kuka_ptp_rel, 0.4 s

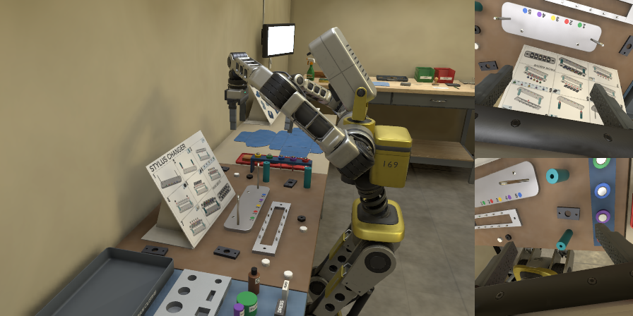R joints 57 83 -29 121 118 -100 44, 317 -290 237, 4 38 -92, 2 -92 -38, 110. L joints 132 12 -108 71 -49 98 -125, 449 44 345, 0 0 -100, 0 100 0, 110. Torso joints 404. Base. Camera 87 1332 707, 26 -90 -35, -96 -27 0

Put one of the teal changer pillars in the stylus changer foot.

R: PTP_REL {A1 17.98, A2 -10.83, A3 -19.69, A4 -1.69, A5 -4.39, A6 -2.85, A7 -3.53}
L: PTP_REL {A1 0.09, A2 -0.12, A3 0.06, A4 -0.29, A5 0.07, A6 0.22, A7 -0.08}
SET_torso({t1 -1.4})
